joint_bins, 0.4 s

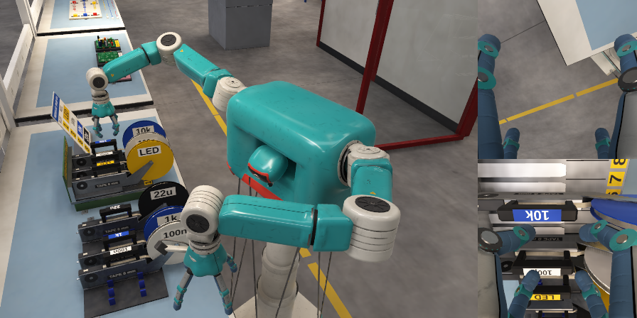R joints 95 106 -116 83 -69 72 53, 340 -660 1085, 1 1 -100, -41 91 1, 59, tips 0 -37 123, 36 0 123, 0 36 123, -36 0 123. L joints 97 56 -81 88 -74 90 -38, 500 222 1172, 0 0 -100, 0 -100 0, 126, tips 0 73 123, 73 0 123, 0 -73 123, -73 0 123. Torso joints 556. Base. Camera 785 644 1848, -54 -62 -57, -77 64 2

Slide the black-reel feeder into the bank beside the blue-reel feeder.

134 118 144 175 113 130 191 120 128 128 128 128 128 128 128 128 128 128 128 128 128 128 128 128 128 128 128 255 128 128 128 128 128 128 128 128 128 128 128 128 128 128 128 128
